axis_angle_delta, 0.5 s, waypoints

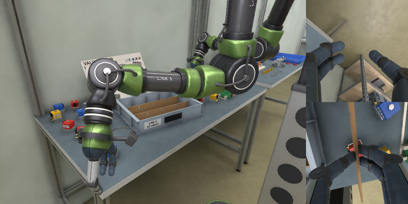R 490 -265 134, -2 -10 -99, -11 -99 10, 0, tips 0 -8 144, 12 7 147, -12 7 147. L 172 566 152, 0 0 -100, -64 76 0, 40, tips 0 29 145, 12 -28 146, -12 -28 146. Base. Camera -169 730 512, 66 -63 -41, -69 -72 1

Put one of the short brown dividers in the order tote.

right position: 1.8 21.2 -0.3; rotation: 0.05 -0.04 -1.00 4.8; thumb: 0.0 2.4 -1.4; index: 0.0 -2.2 -1.2; middle: 0.0 -2.2 -1.2
left position: 0.0 0.0 0.0; rotation: -0.45 -0.89 -0.05 0.1; gripper: 4.0; thumb: 0.0 0.0 0.0; index: 0.0 0.0 0.0; middle: 0.0 0.0 0.0
base: 0.0 0.0 0.0
